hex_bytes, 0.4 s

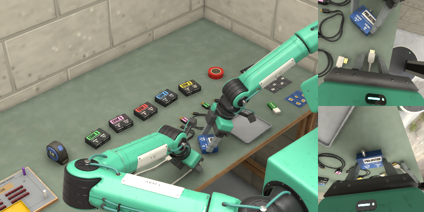R 141 1181 1292, -40 91 -5, 15 1 -99, 69. L 91 1194 1189, 36 87 35, 71 0 -70, 38. Camera 1209, -1 62 78, 100 2 0

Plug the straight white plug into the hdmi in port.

80080080080080080075B800800800800800800FF1
